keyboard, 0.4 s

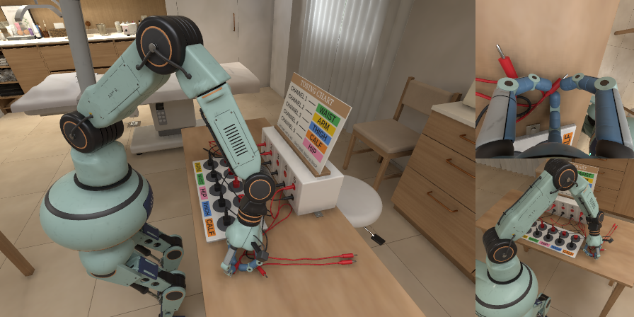R -20 607 361, -23 93 -29, -97 -19 15, 15, tips 0 -14 133, 15 9 132, -13 8 133. Base. Camera 612, -1 57 82, 100 2 0

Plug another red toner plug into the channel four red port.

> f1 x5 thumb 0 2 0 index 2 1 -1 middle 0 0 -1
